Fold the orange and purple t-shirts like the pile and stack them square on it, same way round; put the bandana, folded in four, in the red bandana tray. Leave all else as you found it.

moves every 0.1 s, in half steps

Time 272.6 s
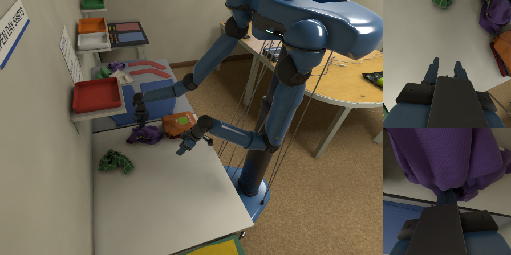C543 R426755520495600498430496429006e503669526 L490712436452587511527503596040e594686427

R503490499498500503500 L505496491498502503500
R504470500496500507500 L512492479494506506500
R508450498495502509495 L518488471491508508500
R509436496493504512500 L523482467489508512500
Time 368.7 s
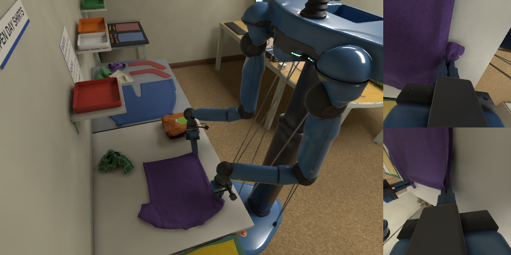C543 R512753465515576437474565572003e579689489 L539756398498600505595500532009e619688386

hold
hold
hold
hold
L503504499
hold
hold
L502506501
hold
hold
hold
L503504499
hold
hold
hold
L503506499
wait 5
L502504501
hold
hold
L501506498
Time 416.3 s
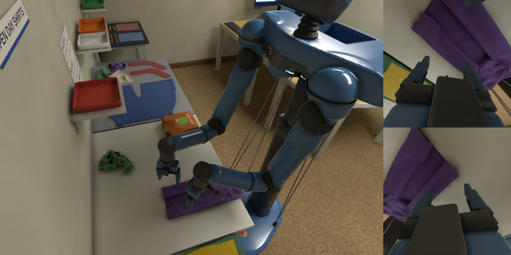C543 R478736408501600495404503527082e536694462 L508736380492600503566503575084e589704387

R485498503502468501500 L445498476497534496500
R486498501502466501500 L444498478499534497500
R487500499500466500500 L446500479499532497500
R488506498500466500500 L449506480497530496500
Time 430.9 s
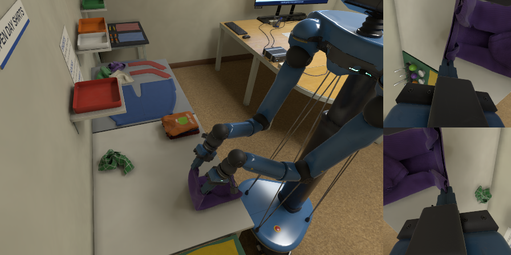C543 R507723417452585478419447474004e597697475 L518724385448585488580553528004e625697395

R494500499 L496498500 B497501500
R496500500 L497498501 B498501500
L497500501
hold
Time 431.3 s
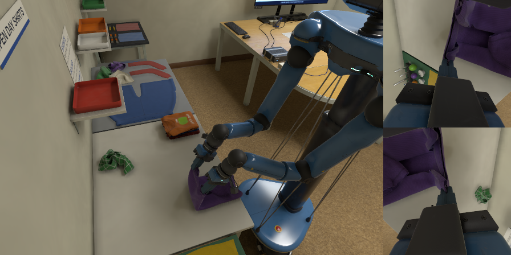C543 R507723417452585478419447474004e598697475 L518724385448585488580553528004e625697395

hold
L500498500
hold
hold
hold
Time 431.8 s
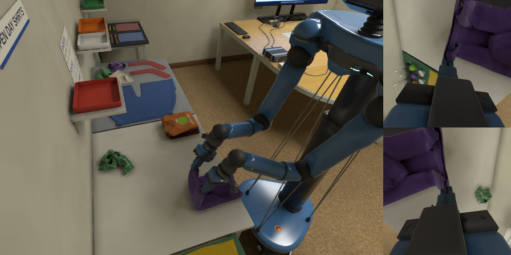C543 R507723417452585478419447474004e598697475 L518723385448585488580553528004e625697395

R516498504498500503500 L516500504498500503500
R533500511498500508500 L533500511498500508500
R548500516495502513500 L547500518498500512500
R556498518494502515500 L557498521496500516500
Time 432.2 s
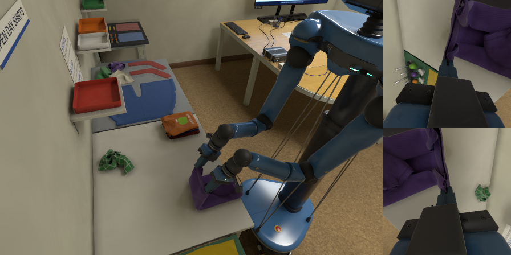C543 R513724419447582477422443475004e605700479 L524724387444582487577558528004e634700396

R560500520496500516500 L562500521494500515500
R560502520496500516500 L560502520494500515500
R555508520494502515500 L558508519494498515500
R554514519494500515500 L555516520496498516500
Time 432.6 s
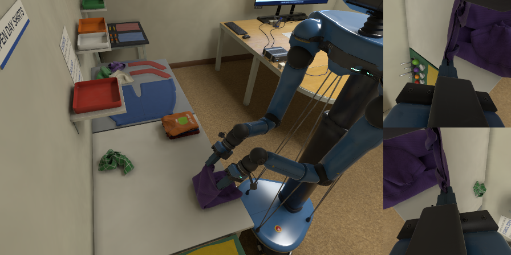C543 R526724423438574474429433478004e620705489 L538724392435574483570567525004e652705397

R552524518494500515500 L554524519497500514500
R550530517494500515500 L552530518495500513500
R547536515495500513500 L547536518495500513500
R544540516495500513500 L544538516497500514500
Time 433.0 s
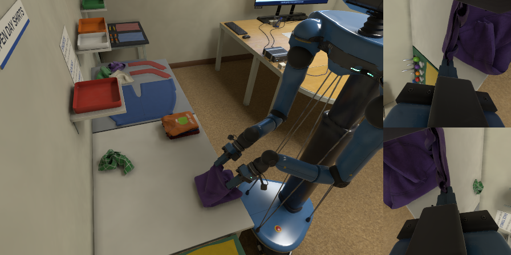C543 R538731427430566471437425481004e632705501 L549731396427566480562575523003e669705395

R538540514496500511500 L541538514498500512500
R534538512496500511500 L536538513496500511500
R531538510496500511500 L533540511496500511500
R527538509497500510500 L531540510497500510500
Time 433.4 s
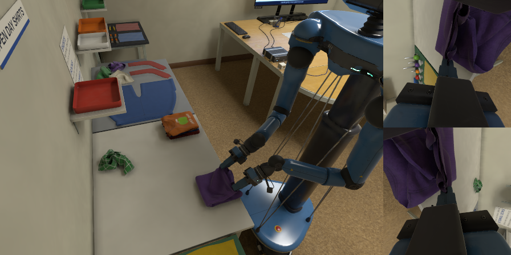C543 R546739429425558470444419484004e639704510 L557739399422558479555581521003e681704392

R525536509497500510500 L527538509497500510500
R521534507496500511500 L523534508497500510500
R518530505496500511500 L518530508497500510500
R515526506497500510500 L516526504497500510500
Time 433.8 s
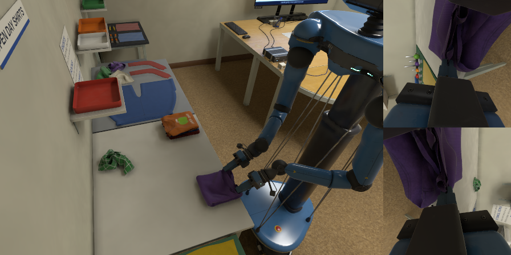C543 R550747431420551468450414486004e641703515 L562747400418552477549585519003e685703389

R511522504498500508500 L512522502497500510500
R510518503498502508500 L508516502498500508500
L503508502498500503500
hold
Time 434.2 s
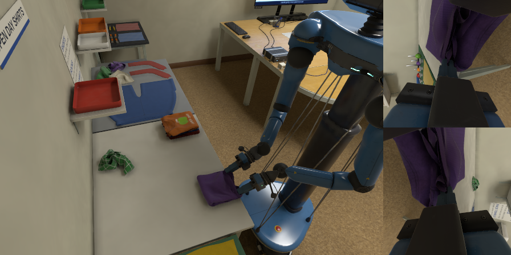C543 R552751432417547468455412488004e640703517 L564751401415547476544588517003e686702387

R499500502
hold
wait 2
L498500499
R499500502
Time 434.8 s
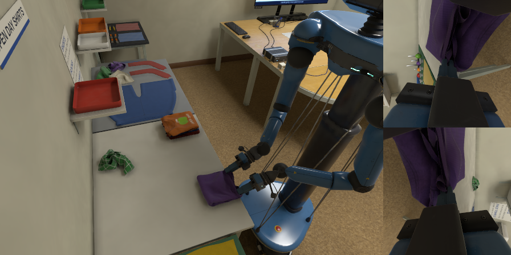C543 R552751432418547468455412488004e640703517 L564751401415547476544588517003e686702387

hold
L500498500
hold
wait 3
R501500503 L501500503499500502500
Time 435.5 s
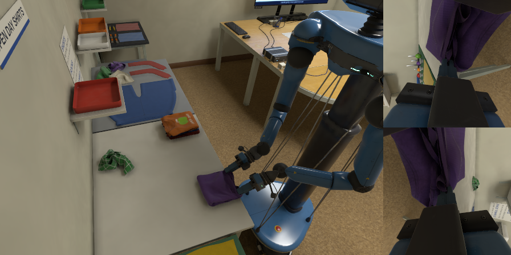C543 R552751432418547468455412487004e641703517 L564750401415547476544588517003e686702387

R502500505 L503502506
R503500506 L503502506
R503498506500498500500 L504500505
L503500504
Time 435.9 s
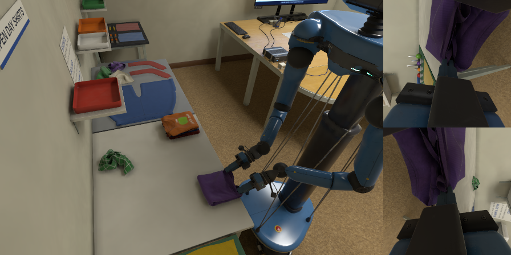C543 R553751433418547468455412487004e641702518 L565751402415547476543588517003e686702387

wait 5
R500500500
hold
hold
hold
hold
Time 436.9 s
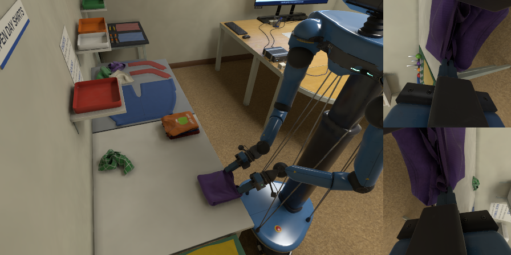C543 R553751433418547468455412487004e642702518 L565751402415547476543588517003e686702387

R502496501499500502534 L501496498499498502534
R503494499 L502494497
R504490500498502503500 L504490497499500502500
R506488501496502507500 L505488498499500506500
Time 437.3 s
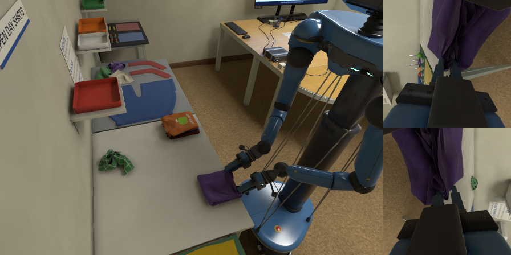C543 R553749433417545468457411489030e642702519 L565749402414545475542589517026e687702386

R513490505497502510500 L511490501497500510500
R523492508496500511500 L519492506496500511500
R531494510495500513500 L526494510495500513500
R536498513495500513500 L534498512495500513500
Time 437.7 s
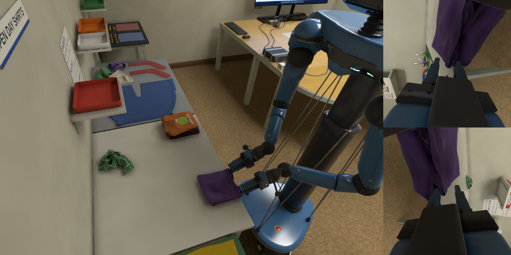C543 R559748435413536467465407492038e641701523 L570748403411536474534593514037e689701383

R541504516496500516500 L539504513496500516500
R542508515495500518500 L539508513495498518500
R533520511493502521500 L531520510494498519500
R519532506491502520500 L521532507493500521500
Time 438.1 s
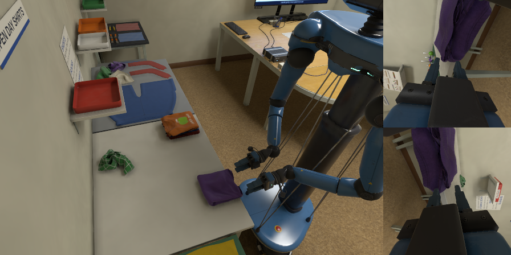C543 R567751438408522466478402496038e636700527 L578751406407522472520597510037e687700377

R511532501493500517500 L511532504495500518500
R504526500495500513500 L503526502497500514500
R503516499 L499516502
hold
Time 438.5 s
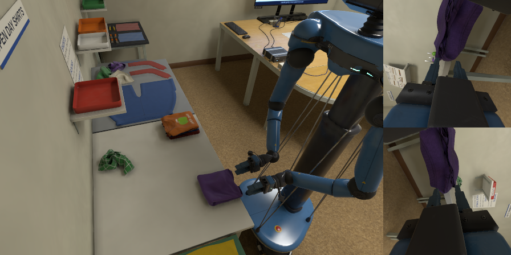C543 R568756438407513465486401499038e633702523 L578756406405514472512599508037e683702379

hold
hold
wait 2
R497502501500498500540 L500502500500500500540
R497504501500498500540 L498504499498500499540
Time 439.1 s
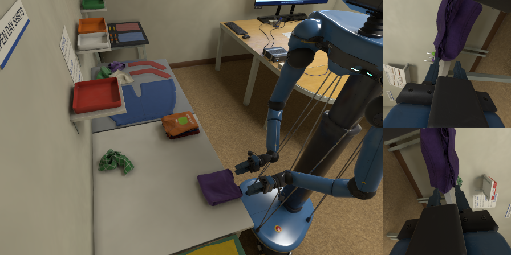C543 R568756438407514465486401499038e633702523 L578756406405514471512599508037e683702379

R497506498502500501540 L497504498498500499540
R493506496502500501540 L494506499500502500540
R489504496501500498529 L490506497500502500540
R484504496 L487504495500500500532
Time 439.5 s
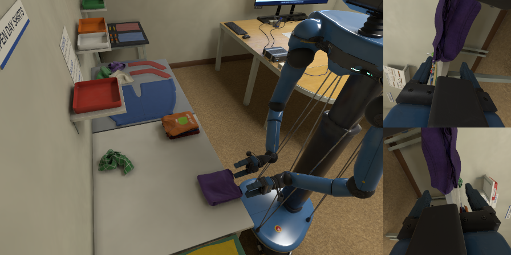C543 R566757437407514465485401498088e634702521 L577757405405514472512599507077e682702380

R479502493500500500500 L479502493
R474502490 L473502491
R470500488 L469500490
R471500491 L470500488
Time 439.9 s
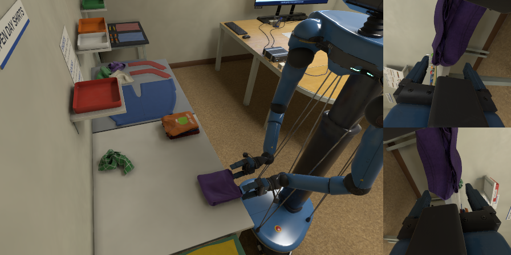C543 R560758435407514465486401498088e636703518 L571758403405514472512599507088e681703384

R474500492 L475500491
R481500494 L481500494
R490500497 L490500497
hold
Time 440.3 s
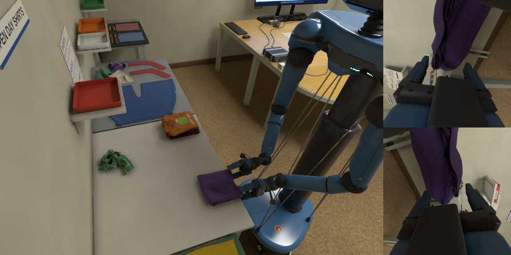C543 R556758434407514465486401498088e636704515 L567758402405514472512599507088e680704387

R500500500
hold
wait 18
R503492499500500500460 L499492502500500500460
R503484499500500500460 L501484503500500500460
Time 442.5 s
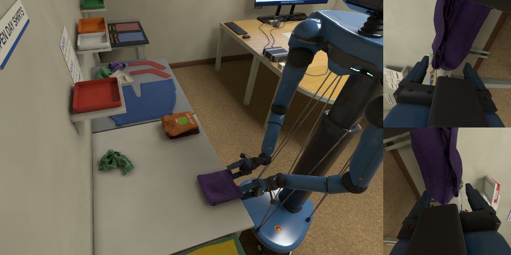C543 R556757434407514465486401498088e636703515 L567757402405514472512599507088e680704387

R503478499500500500460 L503478504500500500460
R503474499 L502474501
R503472499 L500474500500500500460
R500474500499500502472 L500474500
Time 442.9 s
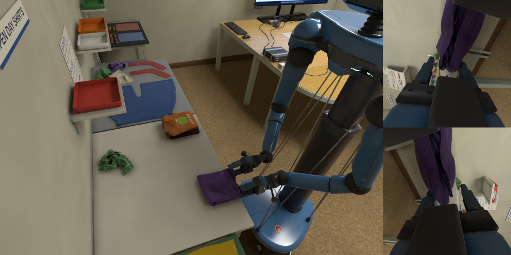C543 R557752434407514465485401498060e637703518 L567752403405514472513599507056e683703385

R499478502 L500478500
R499482502 L500482500
R498488499 L498488499
R493492496 L494492499
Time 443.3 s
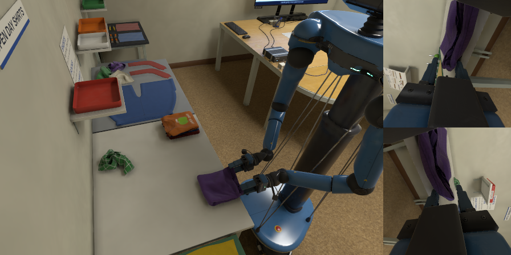C543 R557748434407514465486401499046e638702520 L567748403405514472513599507046e684702384

R477496492 L477496492
R461498487 L459498486
R466500488 L466500488
R479500493 L479500493
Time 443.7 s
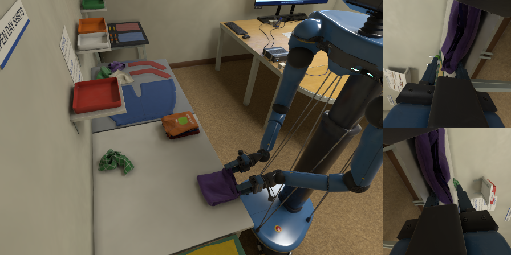C543 R550748432407513465486401499046e638703515 L561748401405514472512599507046e682703388

R492500498
hold
hold
L500500500
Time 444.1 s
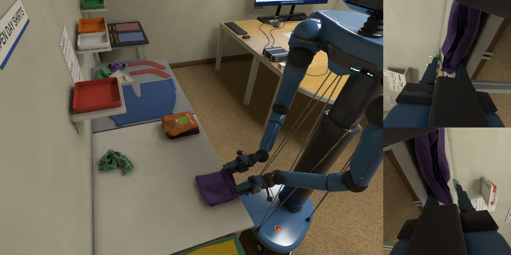C543 R549748432407513465486401499046e638703514 L560748400405514472512599507046e681704388

hold
hold
R503494499501500498514 L502494501501500498514
R506488501501500494500 L506488501503500495500
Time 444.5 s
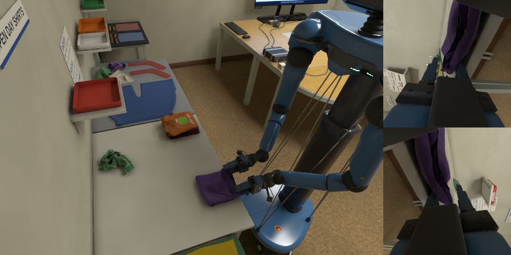C543 R549747432407514465486401498046e638703515 L560747400405515472513599507046e682703388

R507490504504500484500 L509492500505500487500
R509498505508500477500 L510498503507500479500
R506502501510500474500 L505502503509500475500
R502506501511500472500 L502504501509500473500
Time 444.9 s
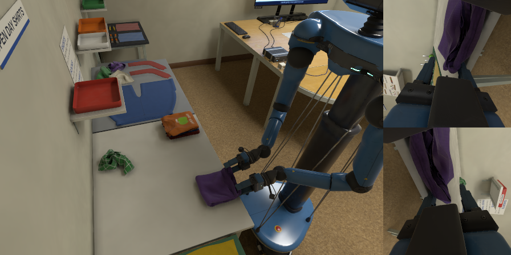C543 R551747432411530466471405493060e640702518 L562747401408529473527596512060e685703387

R498506499509500471500 L497504498509500471500
R495504497509500471500 L495506497509502471500
R493504496509498471500 L494506499509502471500
R495506497511498472500 L494506499509500471500
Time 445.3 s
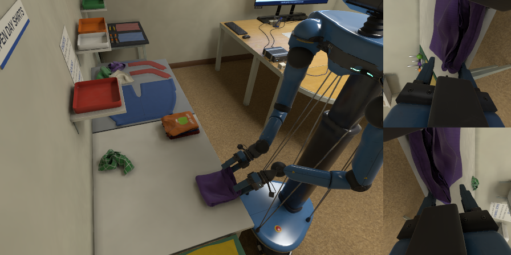C543 R550748432420551469451414487060e641703515 L561748400417550476547587518060e684703389

R495506497511498472500 L494506499509500471500
R495506497509500471500 L494506499509502471500
R494508499509500471500 L494506499510502469500
R495508497509498471500 L494508499511500472500
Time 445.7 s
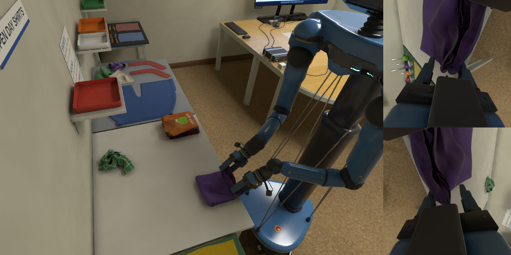C543 R549749431433569473434428481060e639704509 L559749400430569481565572524060e678704392

R495506497509498475500 L494506499508500477500
R497504498508500482500 L497504498506502481500
R498502499503500490500 L498502499
hold
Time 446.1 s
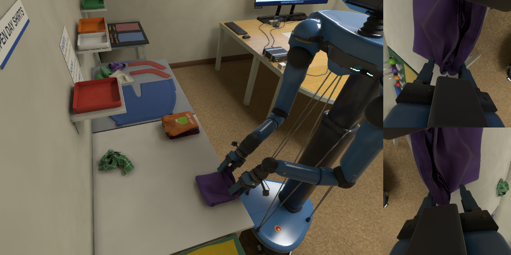C543 R548750431444579476424439477060e635705504 L558750400440579486574562527060e672705394

hold
hold
hold
hold
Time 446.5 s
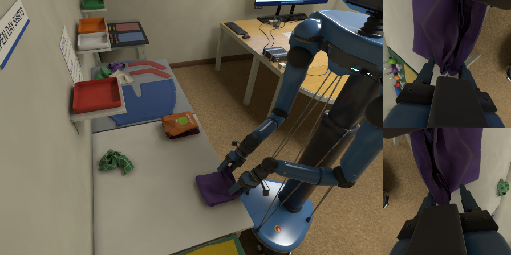C543 R548750431443579476425439477060e635705504 L558750400440578485574562527060e672705394

R499502502500500500460 L500500500500498500460
R501504503502500501460 L503502499498498499460
R503504504502500501460 L503504499498500499460
R502504501500500500460 L502504501500500500500
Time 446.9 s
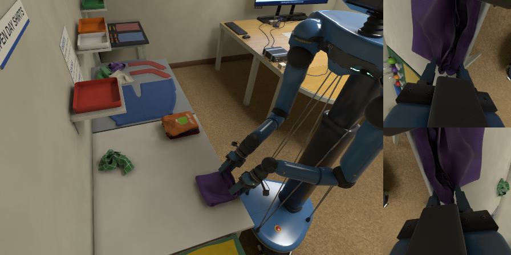C543 R548751432443579476425439476032e635705505 L559751400440579485574562527043e672705394

R502504501500500500461 L502504501500500500460
R502504501 L502504501500500500490
L500504500500500500490
R500502500 L500502500500500500491
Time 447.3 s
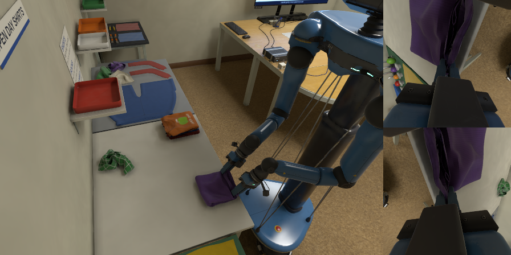C543 R548752432443579476425438476009e636705505 L559752400440579485574562527016e673705394

L500500500500500500494
L500500500500500500490
L500500500500500500490
L500500500500500500494
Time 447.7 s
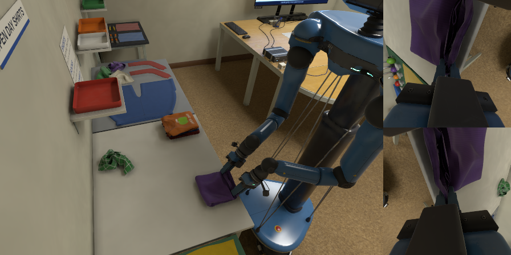C543 R548752432443579476425438476009e635705505 L559752400440579484574562527016e673705394

L500500500500500500493
L500498500500500500492
L500498500500500500492
L500500500500500500495
L501500498500500500495
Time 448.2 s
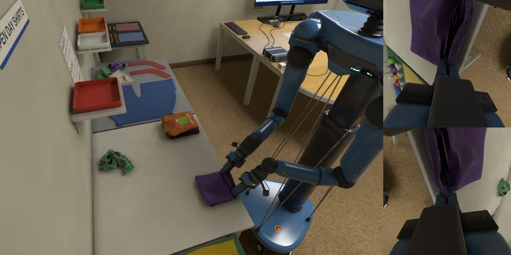C543 R548752432443579476425438476009e635705505 L559752400440579484574562527010e673705394

L501500498501500498495
L500500500
L500500500500500500495
L500500500500500500495
L500500500500500500495
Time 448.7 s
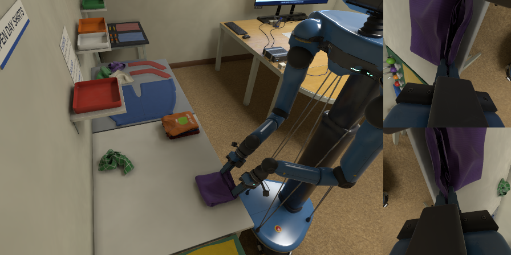C543 R548752432443579476425438476009e635705505 L559752400440579485574561527009e673705394

hold
hold
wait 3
R498488499499500497500 L500488500502500497500
R497476498501500494500 L498476499501500494500
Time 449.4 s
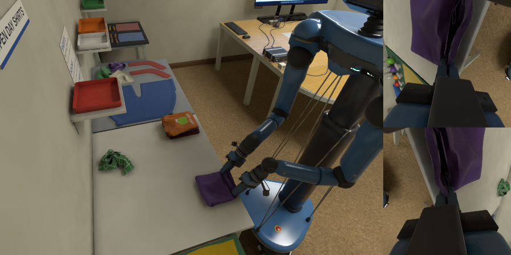C543 R548750432444579476424439476009e635705505 L559750400441580485575560527009e672705394

R494466499503500490500 L494466499502500492500
R492460498503500490500 L492460498503502490500
R492456498504500489500 L492456498504502489500
R490456497504500489500 L492458498504500489500
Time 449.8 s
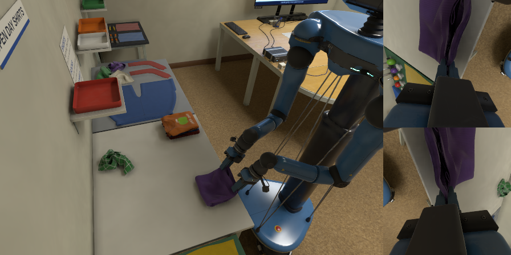C543 R546741431451584478420446475009e632705500 L557741399447584488579554528009e667705395

R490456497504500489500 L490458497504500489500
R490456497504500489500 L490456497504500489500
R489456496504500489500 L489456496505500487500
R489458496504498489500 L487456495503500486500
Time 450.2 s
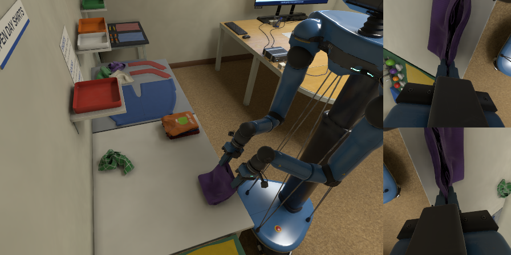C543 R544732430458588480416454473009e625705494 L555732398455589490584546530009e658705396

R487458495504498489500 L487458495502500488500
R486460497504500489500 L487460495504500489500
R490466497504500489500 L489466496503500490500
R492472498503500490500 L492472498502500492500
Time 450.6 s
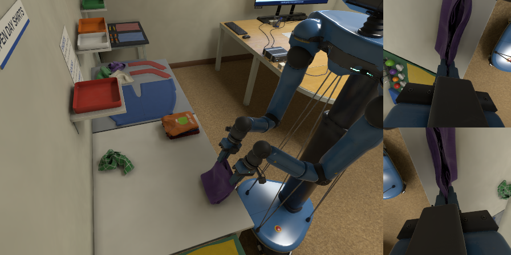C543 R541724429465592482412462471009e617704488 L552724397462592492587539530009e648704397

R497484498 L496484500
L500494500501500498500
hold
hold
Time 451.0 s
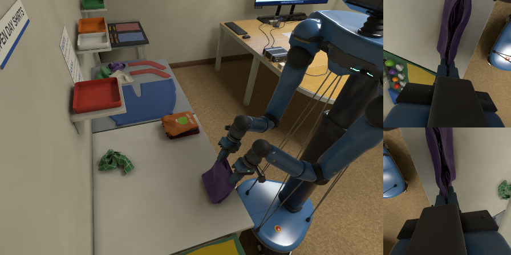C543 R541722429466593483412463471009e615704486 L552722397463593493588537531009e645703397

L500500500
hold
hold
R500498500 L500498500
R500490500e500490500 L500490500e500490500
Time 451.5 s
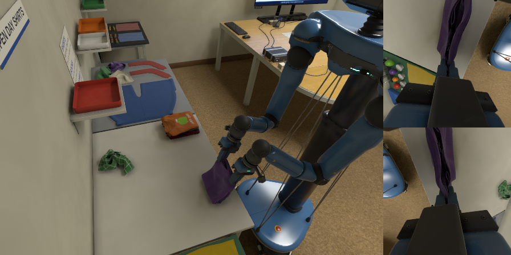C543 R541722429466593483412463471009e615704486 L552722397463593493588537531009e645703397

R500476500e500476500 L502476501e500476500
R500462500e500464500 L502462501e500464500
R502452501e498458499 L502452501e497458501
R502446501e497456496 L500446500e493456501
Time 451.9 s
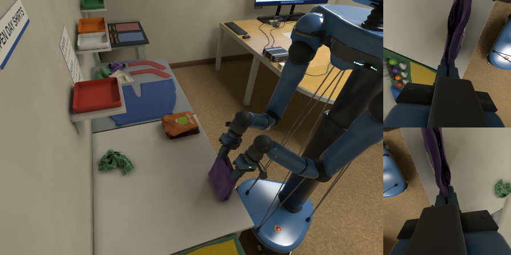C543 R541715429466593483412463472009e615697486 L552715397463593493588538531009e645696397

R500452500e498458499 L500452500e496458500
R500460500e500460500 L500460500e500460500
R500462500e500460500 L500462500e500460500
R500458500e500460500 L500458500e498460499
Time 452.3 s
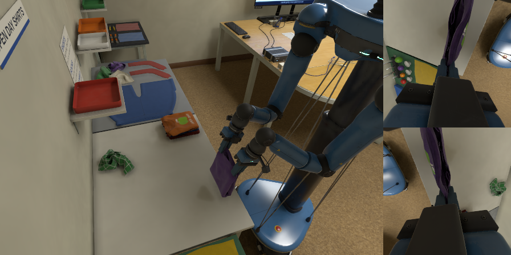C543 R541705429466593483412463471009e615688485 L552705397463593493588537531009e645687397

R500460500e500460500 L500458500e500460500
R500460500e500460500 L500460500e500460500
R500460500e500460500 L500462500e500460500
R500460500e500460500 L502462501e500460500
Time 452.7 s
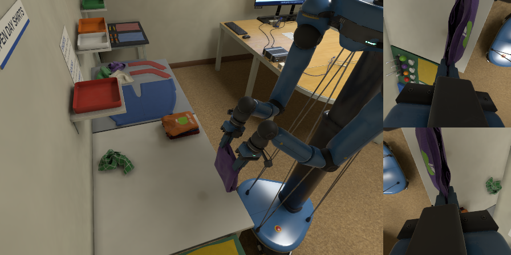C543 R541696429466593483412463471009e615679485 L552696397463593493588537531009e644678397

R500466500e503460502 L502466501e503460499
R502476501e504464505 L500476500e504464500
L500488500
hold
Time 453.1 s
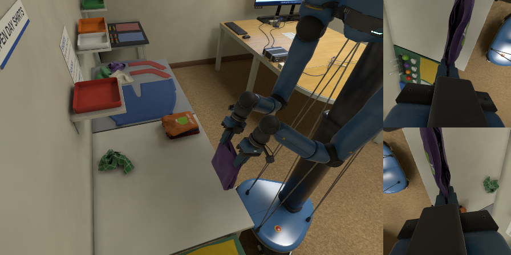C543 R541691429466593483412463471009e615672486 L552691397463593493588538531009e645671397

hold
hold
hold
R500498500
